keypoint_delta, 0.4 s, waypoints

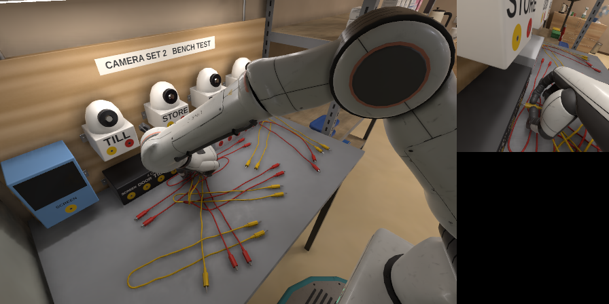R -128 527 559, -25 92 29, 75 0 66, 0, tips 21 53 155, 28 78 158, 9 65 88, -14 62 78, -32 59 72. Base. Camera 1344, 0 63 78, 100 0 0

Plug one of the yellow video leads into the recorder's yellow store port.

R498500502500500499500500499t508527484i504474481m500499502r500500499l501500500
